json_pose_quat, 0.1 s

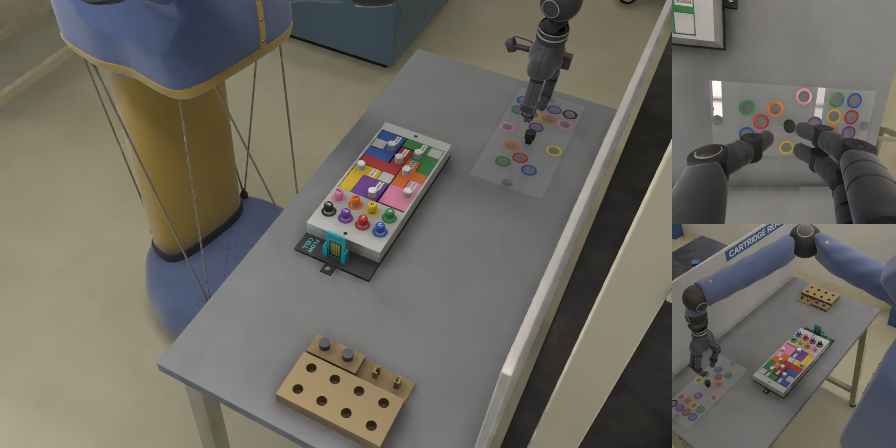R 742 306 966, -2 7 -100, -21 97 7, 25, tips 0 -25 176, 15 24 178, -15 23 178. Base. Camera 1201 -902 1916, -43 52 -74, 76 65 1
{"arm": {"position": [0.742, 0.306, 0.966], "rotation": [0.008, 0.107, -0.994, -0.035], "gripper": 0.025, "thumb": [0.000, -0.025, 0.176], "index": [0.015, 0.024, 0.178], "middle": [-0.015, 0.023, 0.178]}, "base": [0.000, 0.000, 0.000]}

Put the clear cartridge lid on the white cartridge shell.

{"arm": {"position": [0.746, 0.321, 0.941], "rotation": [0.003, 0.108, -0.993, -0.038], "gripper": 0.026, "middle": [-0.015, 0.024, 0.178]}}
